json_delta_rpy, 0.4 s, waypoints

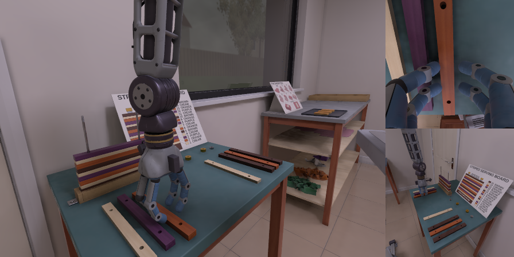R 631 39 864, -1 0 -100, -28 -96 0, 26, tips 19 -21 147, 18 21 147, -18 21 146, -18 -21 147. Base. Camera 385 331 1132, 48 -85 -23, -87 -49 -4

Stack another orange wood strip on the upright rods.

{"arm": {"position": {"x": -2.1, "y": -4.9, "z": 0.3}, "thumb": {"thumb_x": 0.0, "thumb_y": 0.6, "thumb_z": 0.1}, "index": {"index_x": 0.0, "index_y": 0.2, "index_z": 0.1}, "middle": {"middle_x": 0.0, "middle_y": 0.1, "middle_z": 0.0}, "ring": {"ring_x": 0.0, "ring_y": -1.0, "ring_z": 0.0}}, "base": {"forward": -0.1, "left": -0.1, "turn_left": 0.0}}
